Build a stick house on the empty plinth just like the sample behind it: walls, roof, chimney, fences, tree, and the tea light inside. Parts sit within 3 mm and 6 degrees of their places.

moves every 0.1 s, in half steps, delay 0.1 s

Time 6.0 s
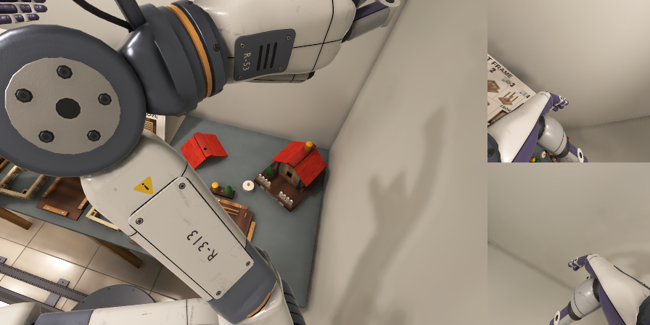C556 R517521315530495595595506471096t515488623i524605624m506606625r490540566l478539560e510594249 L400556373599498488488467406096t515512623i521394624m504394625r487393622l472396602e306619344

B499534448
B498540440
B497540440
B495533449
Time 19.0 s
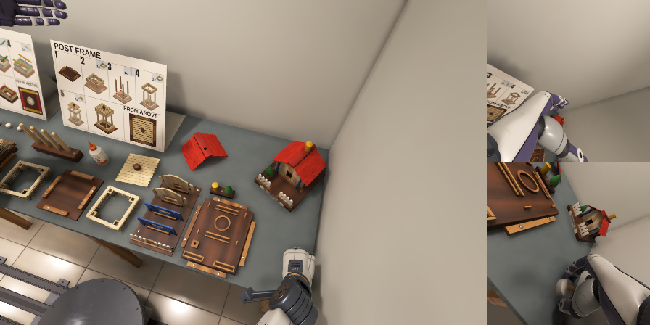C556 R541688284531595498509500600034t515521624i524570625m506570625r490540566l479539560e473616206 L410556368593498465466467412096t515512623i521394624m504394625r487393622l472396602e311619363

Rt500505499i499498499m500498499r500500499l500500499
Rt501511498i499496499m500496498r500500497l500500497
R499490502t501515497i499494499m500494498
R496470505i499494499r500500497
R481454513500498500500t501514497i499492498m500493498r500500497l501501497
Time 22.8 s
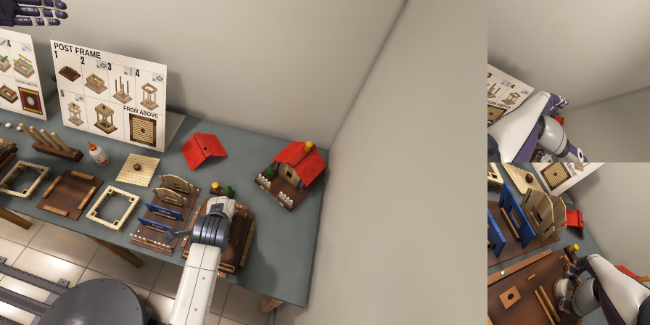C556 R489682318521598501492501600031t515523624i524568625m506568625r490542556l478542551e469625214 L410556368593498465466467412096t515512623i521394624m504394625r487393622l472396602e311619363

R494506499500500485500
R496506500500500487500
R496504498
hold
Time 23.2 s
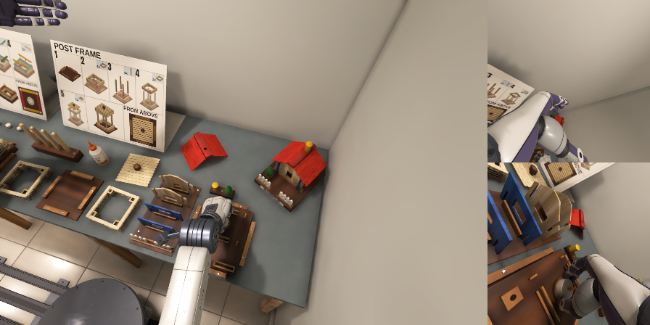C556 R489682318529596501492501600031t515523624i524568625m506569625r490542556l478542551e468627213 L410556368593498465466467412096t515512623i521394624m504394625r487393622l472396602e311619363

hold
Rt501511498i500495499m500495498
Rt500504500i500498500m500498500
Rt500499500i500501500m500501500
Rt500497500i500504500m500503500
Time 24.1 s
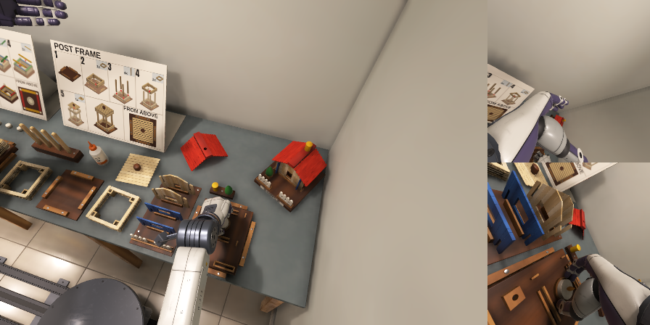C556 R489683318529596501492501600048t515515624i523578625m506577625r490542558l478541553e468627213 L410556368593498465466467412096t515512623i521394624m504394625r487393622l472396602e311619363

R500496500i500501500r500500504l500499503
R499478502501500503500i500498500r500500504l500500503
R495458506502502505500t500507500i500495500m500494500r500499504l501499503
R485444517502506514500t500512500i500489500m500488500l501499503
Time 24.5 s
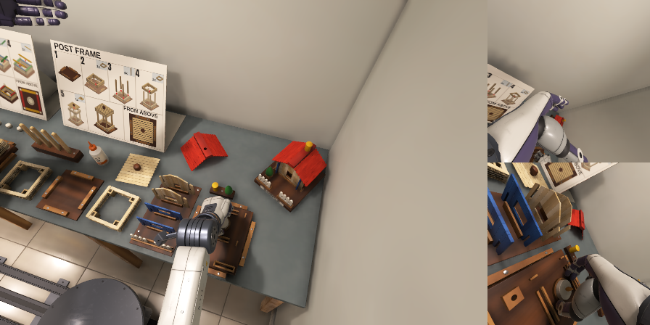C556 R489679318528596501492501600046t515516624i523578625m506577625r490541564l478540558e469626213 L410556368593498465466467412096t515512623i521394624m504394625r487393622l472396602e311619363

R470444530503510526500t500512500i500489500m500488500
R464452539504514535500t500510500i500489500m500495500
R461464541505516537500t500503500i500496500m500495500
R461470541505516537500t500503500i500496500
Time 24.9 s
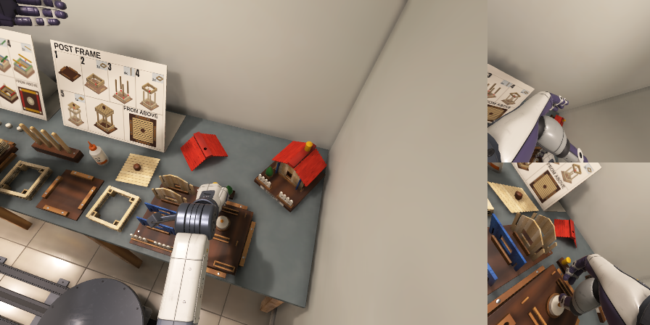C556 R483671324512599502499498600023t515529624i524566625m506567626r490540566l479539560e470626216 L410556368593498465466467412096t515512623i521394624m504394625r487393622l472396602e311619363

R459474541505514537500t500502499i500499500m500496499r500500499
R462474540505514537500t500501500i500498500m500499500r499500500
R462474540505516537500t500504499m500498499r500500499
R461474541505516537500t500498500i500501500m500501500r500501500
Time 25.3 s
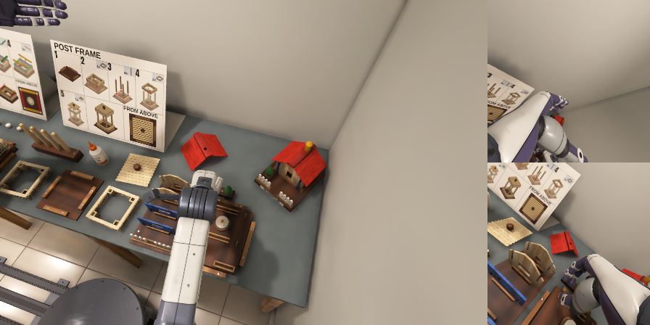C556 R474666332487599505510496599018t515530624i524564625m506563625r490540566l479539560e468629224 L410556368593498465466467412096t515512623i521394624m504394625r487393622l472396602e311619363

R459474541505516537500t500499500i500500501
R460474539505514537500r500500501
R460478539506516536500i500499500
R463490538504514535500
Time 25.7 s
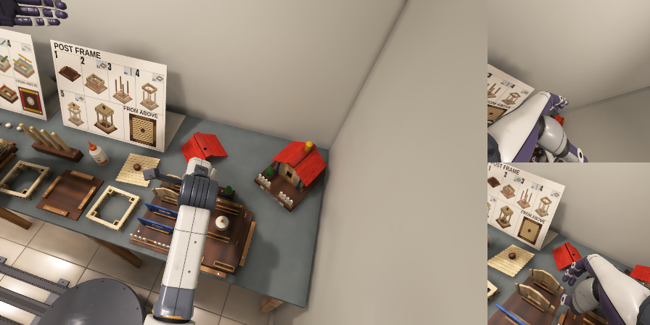C556 R465660340464593510521497598019t515530624i524564626m506564625r490540566l479539560e466633230 L410556368593498465466467412096t515512623i521394624m504394625r487393622l472396602e311619363

R464504534503514532500
R476520524502510523500
R486528511
R497524503
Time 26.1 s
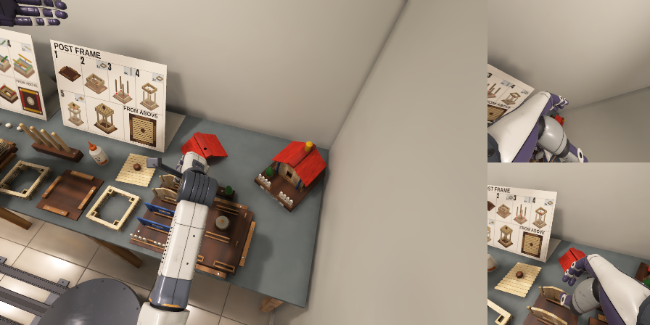C556 R459661346448584516529500596019t515530624i523563625m506564625r490540566l479539560e462637235 L410556369593498465466467412096t515512623i521394624m504394625r487393622l472396602e311619363

R500514500502500501500
hold
R500502500500500500500
hold
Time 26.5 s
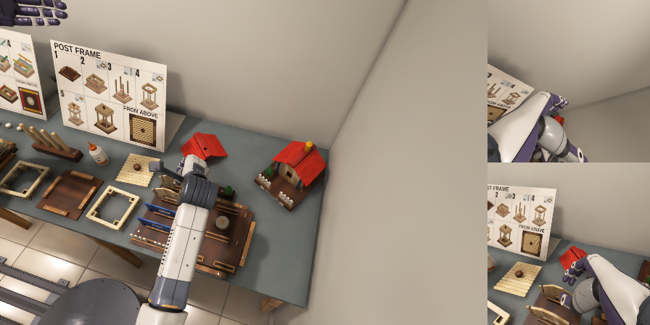C556 R458664346447583516529500596019t515530624i523563625m506564625r490540566l479539560e460638235 L410556368593498465466467412096t515512623i521394624m504394625r487393622l472396602e311619363

hold
hold
R500512500
R500526500
R500538500
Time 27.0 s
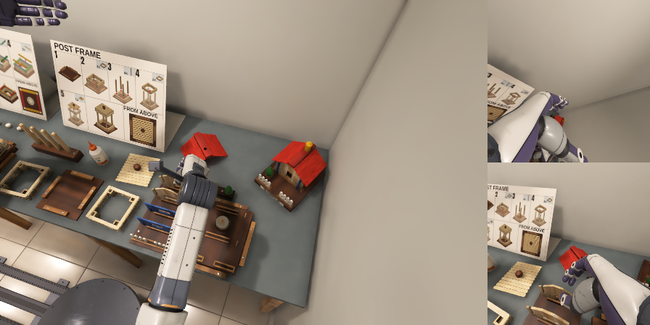C556 R458665346448584516529500596019t515530624i523563625m506564625r490540566l479539560e460638235 L410556368593498465466467412096t515512623i521394624m504394625r487393622l472396602e311619363

R500538500t500504500i500495500m500495500
R500536500
R500528500i500495500
R500516500500502500500t500503500i500495500m500495500
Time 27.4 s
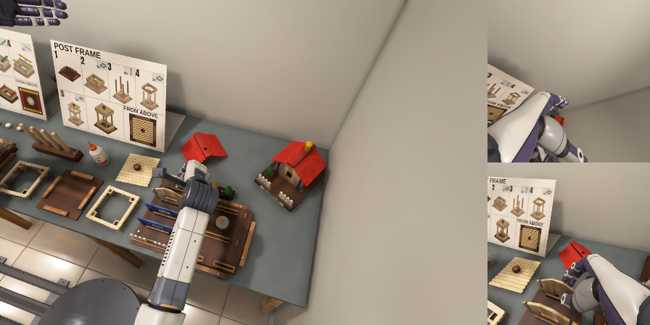C556 R458672346448584516529500596012t515533624i524559625m506560625r490540566l479539560e458640235 L410556368593498465466467412096t515512623i521394624m504394625r487393622l472396602e311619363

R500506500t500503500i500495500m500495500
Rt500503500i500495500m500495500
Rt500503500i500494500m500495500
Rt500504500i500496500m500495500
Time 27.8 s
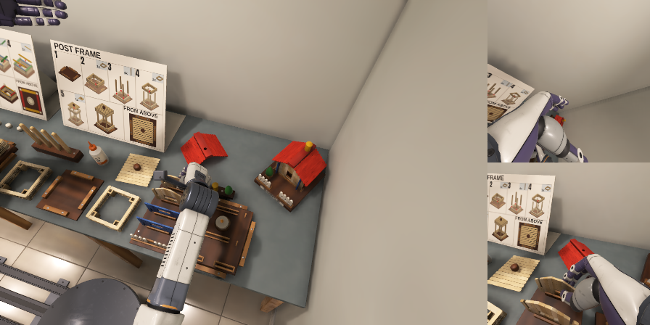C556 R458674346448584517530500595004t515536624i524554626m506555625r490540566l479539560e458640235 L410556368593498465466467412096t515512623i521394624m504394625r487393622l472396602e311619363

Rt500501500i500498499m500499500
Rt500502499i499498498m500500499r500500498l500501499
R500490500i500500499l500501498
R500468500t500503499i500500499r500500497
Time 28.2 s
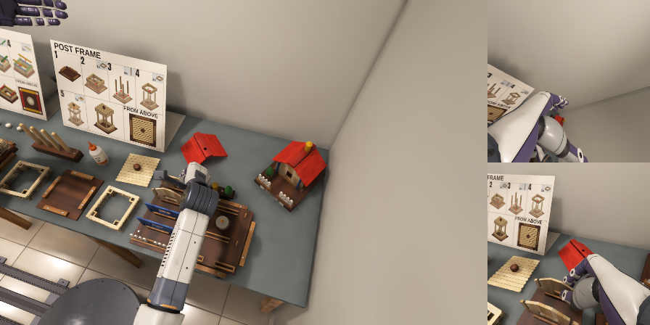C556 R459673346448584517530500595002t515535625i524551626m506553626r490540566l479539559e458640235 L410556368593498465466467412096t515512623i521394624m504394625r487393622l472396602e311619363

R501444498r500501498l500500498
R501426498
R501418498
R502420496t500503500i500501500m500498500r500500499
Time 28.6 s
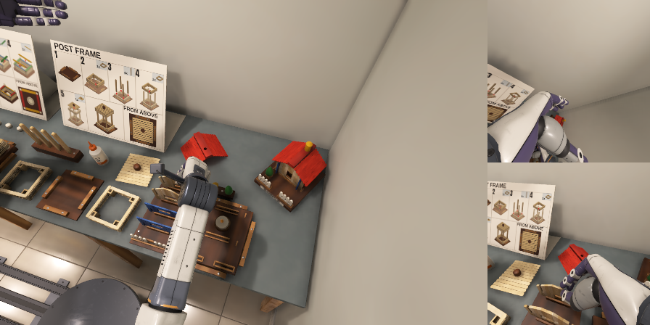C556 R459663346448584517530500595000t515537624i523548625m506553625r490541563l478540557e461637235 L410556368593498464466467412096t515512623i521394624m504394625r487393622l472396602e311619363

R516428481
R534442456501498503500
R554458430502500505500t501503499m500498500
R569474413502500505500
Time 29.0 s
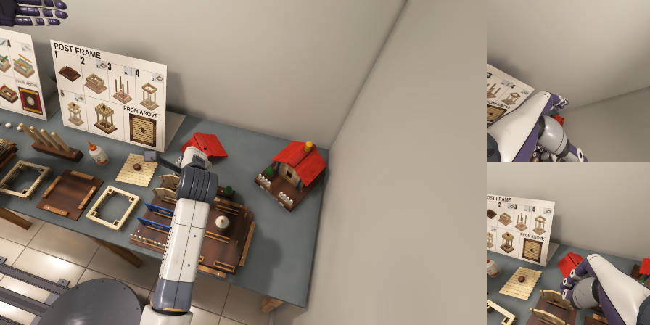C556 R461651342448584517530500595000t514538624i522547625m506551625r490541562l478539557e465634233 L409556369593498465466467412096t515512623i521394624m504394625r487393622l472396602e311619363

R575484405502500505500t501503499
R575488405500498504500
R574488407500498504500
R575488405502500505500
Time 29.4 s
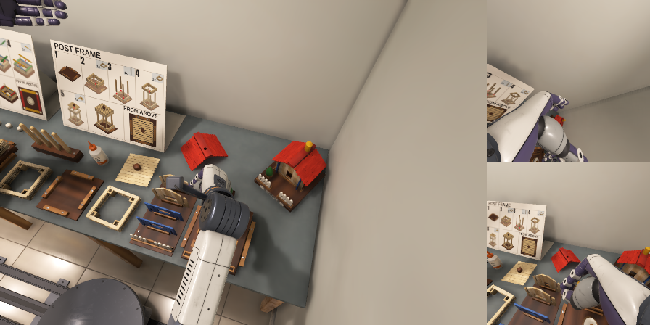C556 R475646325445582518530499595000t515538624i522547625m506550625r490541562l478539557e468628218 L410556368593498464466467412096t515512623i521394624m504394625r487393622l472396602e311619363

R571496409502500505500
R562510419500500504500
R547532442
R526558468499500502500
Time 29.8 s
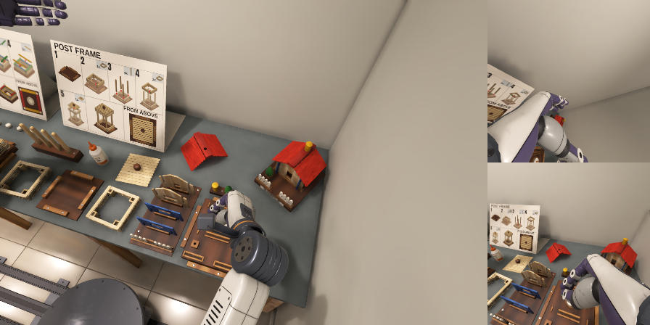C556 R488645308443580519530499595000t515538624i522547625m506550625r490541562l478539557e469623206 L410556368593498464466467412096t515512623i521394624m504394625r487393622l472396602e311619363

R510574489
R501582498
R500572500
R500558500500500500500
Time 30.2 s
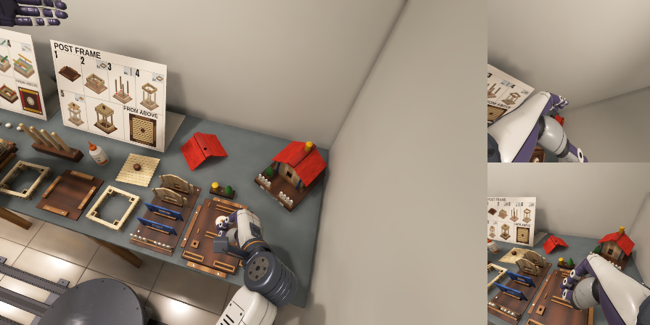C556 R492658303442579519530500595000t515538624i522547625m506550625r490541562l478539557e465626206 L410556369593498465466467412096t515512623i521394624m504394625r487393622l472396602e311619363

R500538500
R500522500
hold
hold
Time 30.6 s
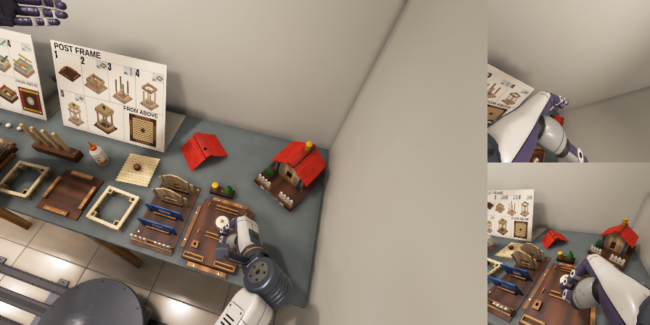C556 R492667303442579519530500595000t515538624i522547625m506550625r490541562l478539557e463630207 L410556368593498465466467412096t515512623i521394624m504394625r487393622l472396602e311619363

hold
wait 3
R497480503
R490460511i502504502
R472450536t501501500i502507502m500503500r500500501
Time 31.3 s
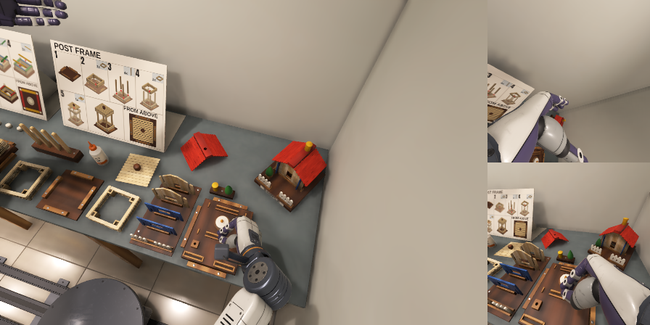C556 R491665304442579519530500595000t515538624i523547625m506550625r490541562l478539557e464629207 L410556368593498465466467412096t515512623i521394624m504394625r487393622l472396602e311619363

R453458564499500497500t500496500i502510501m500509500r500500502l500500502
R434474584497500497500t500492500i500512500m500512500
R428486592498500495500t500492500i500513500m500511500r500500502
R426492593498500495500i499507499r500500502l501500501
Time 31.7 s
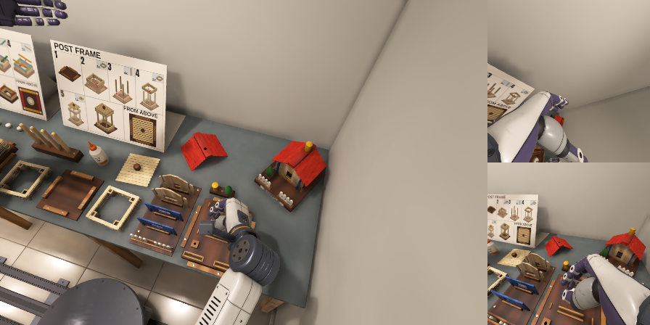C556 R482658316443580518530500595010t515534624i524559626m506559625r490541564l478539558e465630214 L410556368593498465466467412096t515512623i521394624m504394625r487393622l472396602e311619363

R428492594500500496500
R425492595500500496500
R428496592498500495500l500500501
R434506584
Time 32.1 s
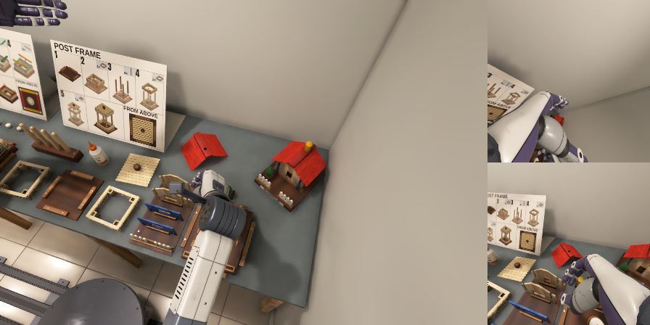C556 R468657334446582517530500595018t515531624i523563625m506564625r491541566l479539559e464634227 L410556368593498465466467412096t515512623i521394624m504394625r487393622l472396602e311619363

R446520568500500496500
R465532541
R484534519
R496526505500500500500
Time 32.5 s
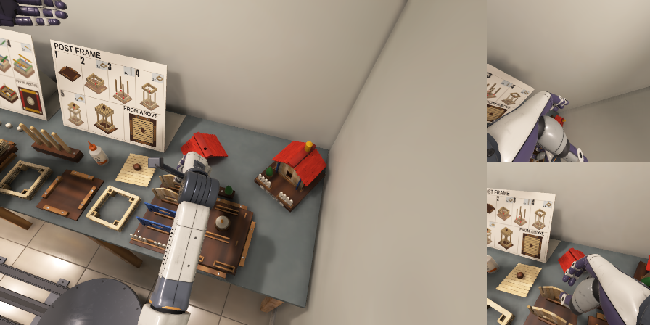C556 R459660345448584516529500596018t515530624i523563625m506564625r490541566l479539560e462637235 L410556369594498465466467412096t515512623i521394624m504394625r487393622l472396602e311619363

R500514500
hold
hold
hold
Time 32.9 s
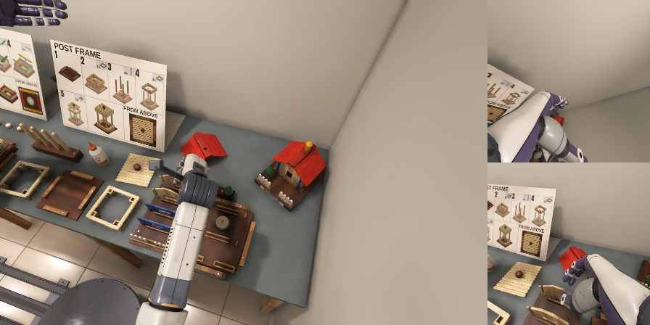C556 R459663346448584516529500596018t515530624i523563625m506564625r490541566l479539560e460638235 L410556368593498465466467412096t515512623i521394624m504394625r487393622l472396602e311619363

hold
R500514500
R500528500
R500540500
R499540502t500504500i500497500m500496500
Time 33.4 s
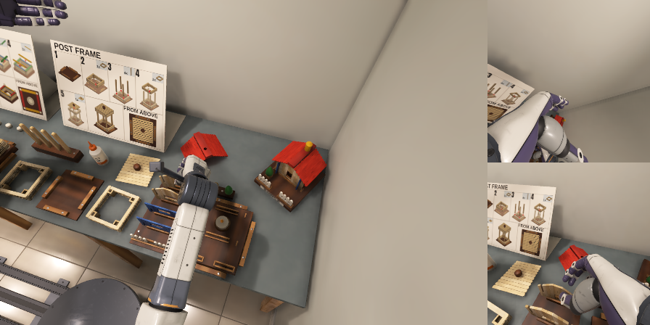C556 R459666346448584516529500596018t515530624i523563625m506564625r490541566l479539560e460638235 L410556368593498465466467412096t515512623i521394624m504394625r487393622l472396602e311619363

R500538500
R498532499m500496500
Rt500503500i500497500m500496500
R500506500t500503500i500497500m500496500
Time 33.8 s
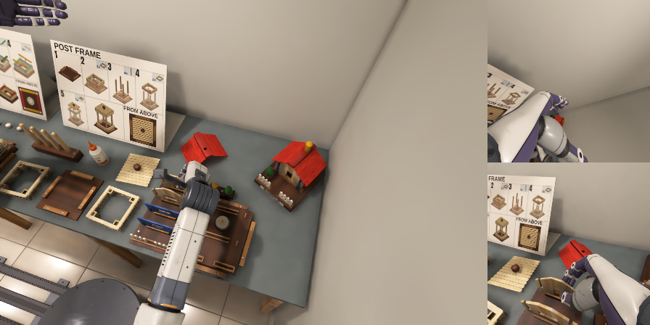C556 R459673346448584516529500596012t515534624i523561625m506560625r490541566l479539560e458640235 L410556368593498465466467412096t515512623i521394624m504394625r487393622l472396602e311619363

Rt500503500i500497500m500496500
Rt500503500i500496500m500496500
Rt500503500m500496500
R500500500t500503500i500496500m500495500
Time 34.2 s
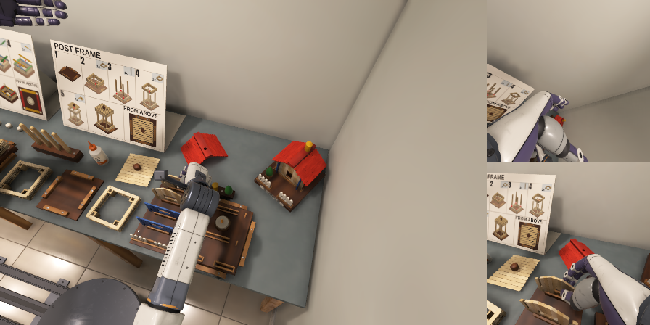C556 R459674346448584516529500596004t515537624i523557625m506555625r490541566l479539560e457640235 L410556368593498465466467412096t515512623i521394624m504394625r487393622l472396602e311619363

Rt500499500i500496500m499500500
Rm500501500
Rt500503499i500501500m500498499
Rt500505499i500501500m500497499r500500499l500500498
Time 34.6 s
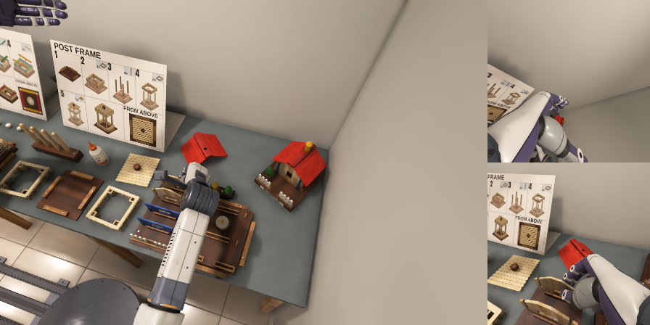C556 R459674346448584516529500596003t515536625i524553625m506554626r490541566l479539560e457640235 L410556368593498465466467412096t515512623i521394624m504394625r487393622l472396602e311619363

Rr500500498
R500488500r500500497l500500498
R500468500m500497499l500500498
R500444500
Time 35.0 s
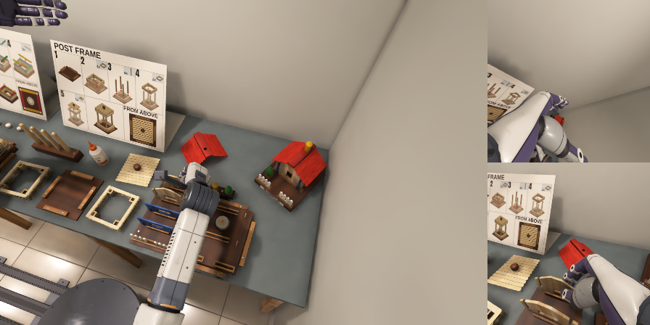C556 R459673346448584516529500596002t515538624i524555625m506554626r491541564l479539558e458640235 L410556368593498465466467412096t515512623i521394624m504394625r487393622l472396602e311619363

R500428500t500503499
R501420498
R503418497
R517426482
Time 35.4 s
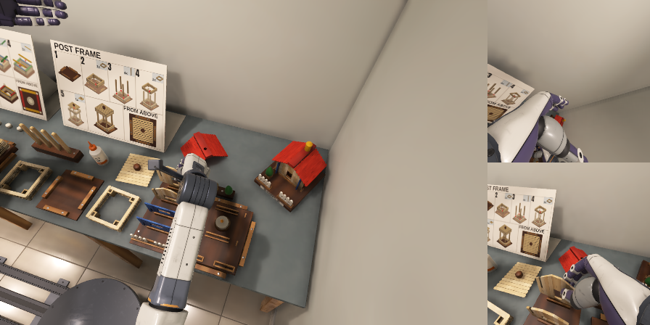C556 R459661346448584516530500596001t515538624i524555626m507553625r491540563l478539557e461637235 L410556368593498465466467412096t515512623i521394624m504394625r487393622l472396602e311619363

R535442457501500503500
R554460430500500504500
R567474412501500507500e516478428
R573482404
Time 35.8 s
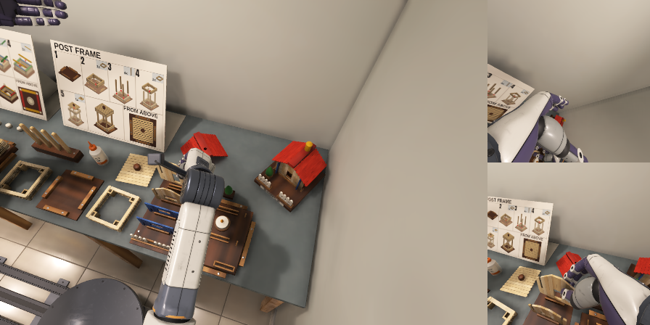C556 R464649339447583516530500595001t516538624i524555626m507553625r491540563l478539557e466632230 L409556369593498464466467412096t515512623i521394624m504394625r487393622l472396602e311619363

R576486403502500505500
R575488405502500505500
R575488405502500505500
R571496409500500504500
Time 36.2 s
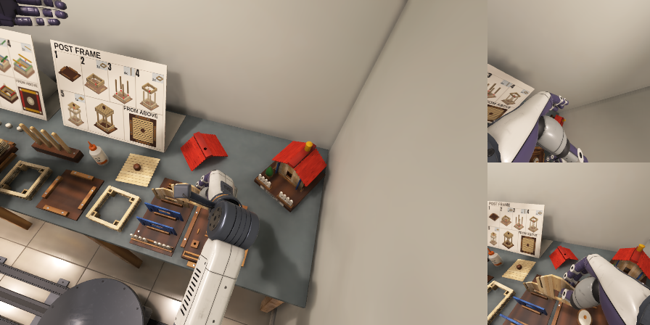C556 R479646320444581518530500595001t515538624i524555626m507553625r491540563l478539557e468627215 L410556368593498464466467412096t515512623i521394624m504394625r487393622l472396602e311619363

R564510419500498504500
R547534442
R526558468
R510576489
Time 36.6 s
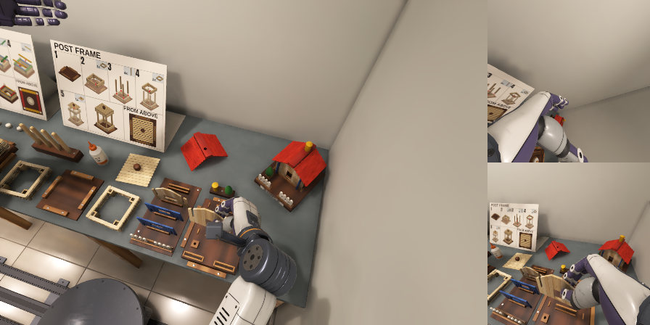C556 R491647305442579518530500595001t515538624i524555626m507553625r491540563l478539557e468624206 L410556368593498464466467412096t515512623i521394624m504394625r487393622l472396602e311619363

R501582498
R500574500
R500558500
R500538500
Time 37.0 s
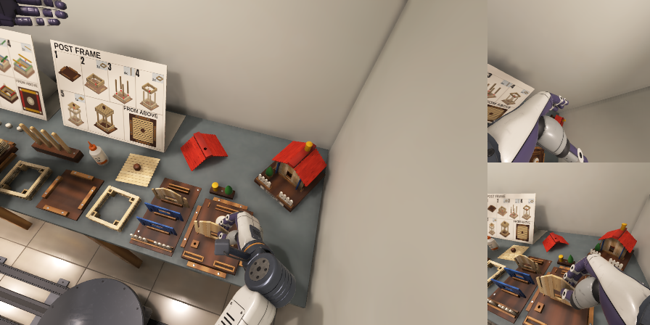C556 R492662303442579518529500596001t515538624i524555626m507553625r491540563l478539557e464629207 L410556368593498465466467412096t515512623i521394624m504394625r487393622l472396602e311619363

R498522499
hold
R500502500i499498499
hold
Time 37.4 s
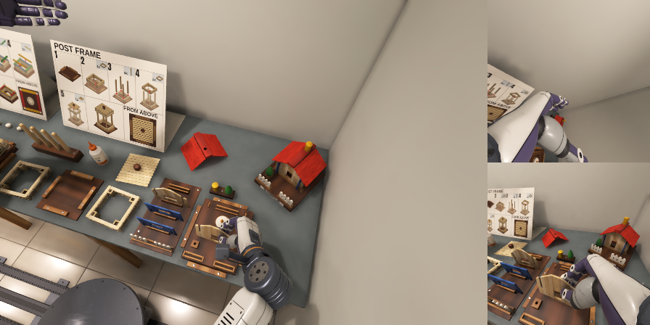C556 R492667303442579518529500596001t516538624i524555626m507553625r491540563l478539557e463631208 L410556368593498465466467412096t515512623i521394624m504394625r487393622l472396602e311619363

hold
hold
hold
R502500505505498503500
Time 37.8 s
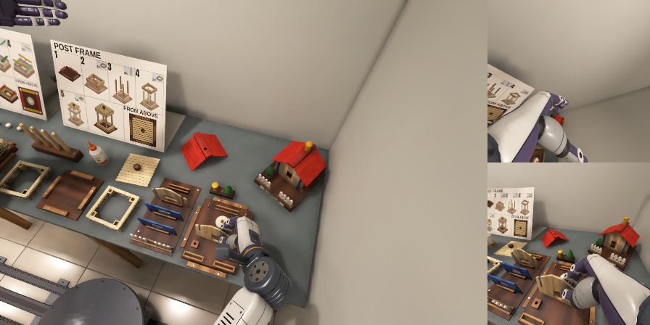C556 R492667303442579518529500596001t515538624i523555625m507553625r491540563l478539557e463631208 L410556368593498465466467412096t515512623i521394624m504394625r487393622l472396602e311619363

R505500509514496504500
R508502512517492506500
R508504510516492503500
R506508507510494502500
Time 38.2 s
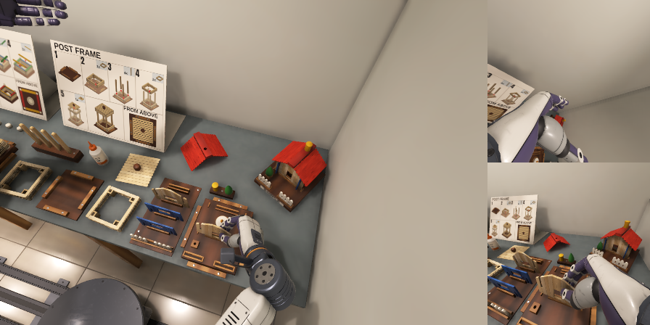C556 R493667305439576522526493596001t515538624i523555625m507553625r491540563l478539557e462632211 L410556368593498465466467412096t515512623i521394624m504394625r487393622l472396602e311619363

R504510502505498504500
R505508498
R510504498
R507504499
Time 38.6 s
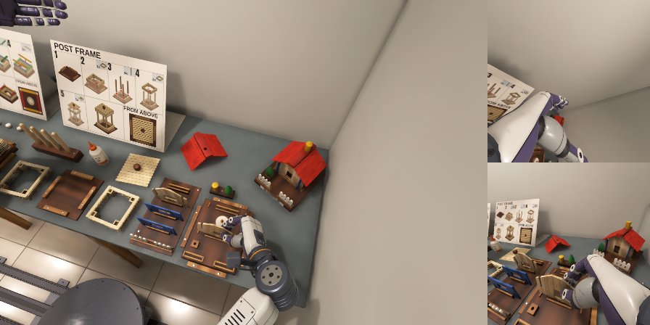C556 R494669305437574524525490596001t515538624i523555625m507553625r491540563l478539557e462633214 L410556368593498465466467412096t515512623i521394624m504394625r487393622l472396602e311619363

R503506499499500497500
R496506500499500493500
R490504502497500488500
R488504503496500485500
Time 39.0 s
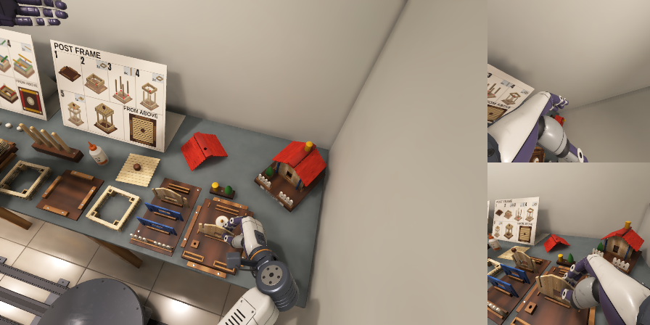C556 R494670306439576523525490596001t515538624i523555625m507553625r491540563l478539557e462634214 L410556368593498465466467412096t515512623i521394624m504394625r487393622l472396602e311619363

R487506505495500487500
R492506503497500492500
hold
R500500500
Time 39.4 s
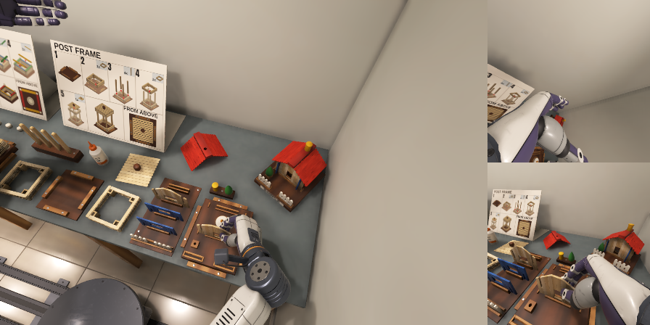C556 R492671306445581521524491597001t516538624i523555625m507553625r491540563l478539557e461633212 L410556368593498465466467412096t515512623i521394624m504394625r487393622l472396602e311619363

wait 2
Rt500501500i500499500m500499500
Rt500501500i500499500m500499500
Rt500498500i500502500m500502500
Rt500496500i500505500m500505500
Rt500492500i500509500m500511500r500500501l500500501
Rt500494500i500507500m500509500r500500502l500500502
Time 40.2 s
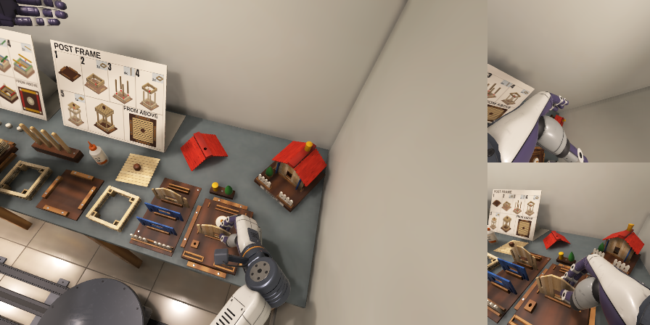C556 R492671306445581521524491597007t515535625i523558625m507556626r491540563l478539557e461634211 L410556368593498465466467412096t515512623i521394624m504394625r487393622l472396602e311619363

hold
Rr500500502
R500490500l501500501
R500470500
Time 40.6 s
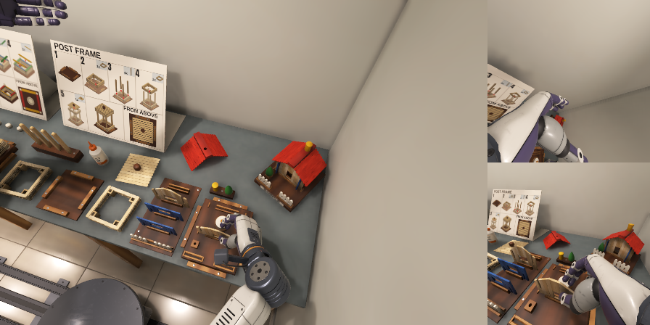C556 R492671306445581521524491597019t516530624i523563625m507564626r491540565l478539559e461634211 L410556368593498465466467412096t515512623i521394624m504394625r487393622l472396602e311619363

R500444500
R500420500
R486416511498502499500
R461430532496502498500
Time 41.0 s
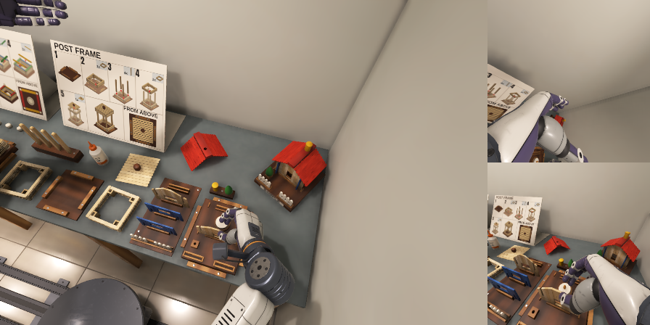C556 R492659306445581521524491597019t516530625i523563625m507564626r491540566l479539559e463631210 L410556368593498465466467412096t515512623i521394624m504394625r487393622l472396602e311619363

R434460551494502499500
R420486562494504499500
R413504568494504499500
R413510568496504500500
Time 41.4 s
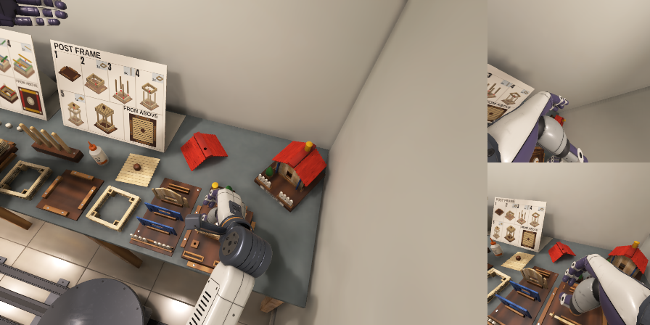C556 R478653317447583519526495596019t516530625i523563625m507564626r491540566l479539559e464630212 L410556368593498465466467412096t515512623i521394624m504394625r487393622l472396602e311619363

R413512570496504500500
R413512568496504500500
R422518563494504499500
R437530550
